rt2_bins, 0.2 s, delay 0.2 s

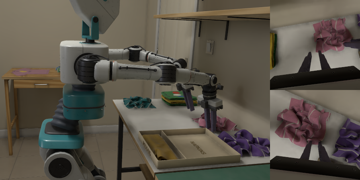R 676 -128 17, 19 5 -98, 25 -97 0, 28. L 646 63 66, 34 0 -94, -1 -100 0, 31. Base. Camera -30 -1318 513, 23 94 -23, 97 -23 5

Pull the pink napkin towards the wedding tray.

0 130 128 129 129 129 123 198 128 128 128 128 128 128 193 128 128 128
